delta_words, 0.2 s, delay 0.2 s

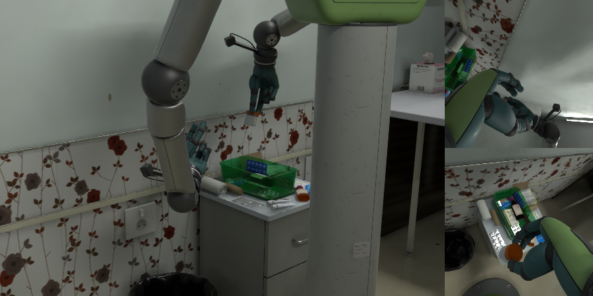R 91 311 1628, -18 95 -27, 20 30 93, 27, tips 15 25 125, 24 67 125, 6 66 125, -10 43 56, -22 42 51. L -55 326 1469, 38 -82 44, 24 -37 -90, 50, tips 15 -14 124, 24 -80 126, 6 -79 125, -10 -41 66, -21 -39 59. Camera 607, 0 25 97, 100 -1 0

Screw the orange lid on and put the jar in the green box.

R right 35 down 53 away 61 tipaway 12 ccw 12 tipright 2 close 15t502529490i496483495m500487495r500500500l500500500 L left 56 up 10 near 28 tipaway 0t500500500i500500500m500500500l499500500
